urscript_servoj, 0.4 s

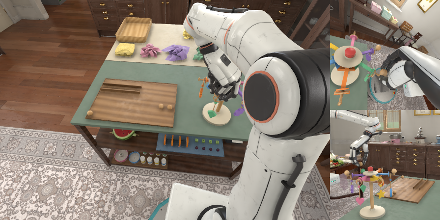R joints -22 17 91 -66 122 95, 533 77 1094, 0 3 -100, -39 -92 -3, 22, tips 22 46 176, 33 89 177, 9 89 177, -15 60 80, -31 59 72. Torso joints 523. Base. Camera 14 175 1587, 60 15 -79, 25 -97 0
servoj([-0.3792, 0.2903, 1.5886, -1.1584, 2.1246, 1.6529])
rq_move(215)
set_thumb([0.022, 0.046, 0.176])
set_index([0.033, 0.089, 0.177])
set_middle([0.009, 0.089, 0.177])
set_ring([-0.015, 0.060, 0.080])
set_little([-0.031, 0.059, 0.072])
set_torso([0.523])
set_base([0.000, 0.000, 0.0000])

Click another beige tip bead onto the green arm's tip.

servoj([-0.3780, 0.3026, 1.5859, -1.1694, 2.1350, 1.6549])
rq_move(243)
set_thumb([0.024, 0.064, 0.170])
set_index([0.032, 0.082, 0.175])
set_middle([0.008, 0.080, 0.174])
set_ring([-0.014, 0.060, 0.080])
set_little([-0.030, 0.059, 0.072])
set_base([0.000, 0.000, -0.0002])
